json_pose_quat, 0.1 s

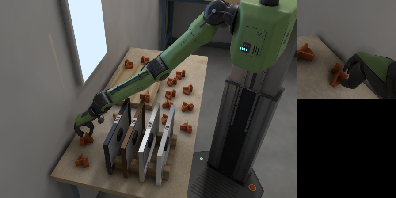R 560 -532 36, -1 -2 -100, 60 -80 1, 24, tips 15 27 124, 24 66 125, 6 66 125, -10 40 66. Base. Camera 1053 248 972, -60 -48 -64, -62 78 0
{"arm": {"position": [0.560, -0.532, 0.036], "rotation": [0.009, 0.949, 0.316, -0.009], "gripper": 0.024, "thumb": [0.015, 0.027, 0.124], "index": [0.024, 0.066, 0.125], "middle": [0.006, 0.066, 0.125], "ring": [-0.010, 0.040, 0.066]}, "base": [0.000, 0.000, 0.000]}

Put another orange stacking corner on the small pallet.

{"arm": {"position": [0.560, -0.532, 0.035], "index": [0.024, 0.065, 0.125]}}
